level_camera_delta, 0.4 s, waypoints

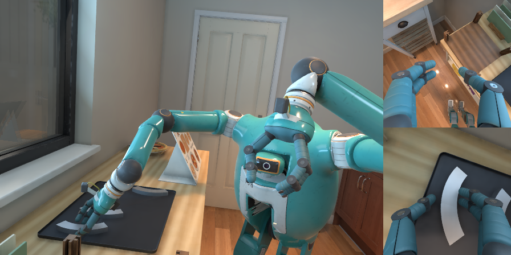R -293 468 756, -59 81 -1, -24 -17 96, 44, tips 0 -31 145, 12 30 146, -12 30 147. L 153 160 456, -36 84 -41, -74 1 67, 44, tips 0 31 145, 12 -30 146, -12 -30 147. Base. Camera 496, 2 17 99, 99 -10 0

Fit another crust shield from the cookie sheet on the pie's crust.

R500504500500500500489t500508500i500492500m500491500 L500500500500500500499t500499500i500500500m500500500 B500500500
